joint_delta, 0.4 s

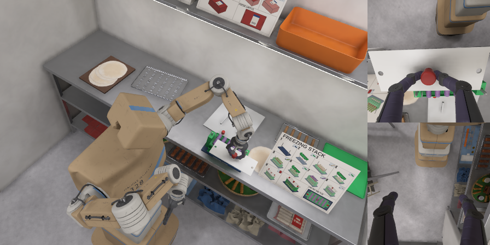R joints 137 -1 -103 106 -62 40 113, 284 -34 242, 0 0 -100, 0 100 0, 126, tips 0 -74 146, 0 74 147. L joints -40 135 35 101 -67 28 136, 386 409 181, 1 0 -100, -100 1 -1, 17, tips 0 17 145, 0 -17 146. Torso joints 530. Base. Camera 466 -457 1414, -27 57 -78, 85 52 9

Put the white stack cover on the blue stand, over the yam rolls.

R499501499501500498499500 L644385345531471474372485t500489496i500517493 T501 B500500500
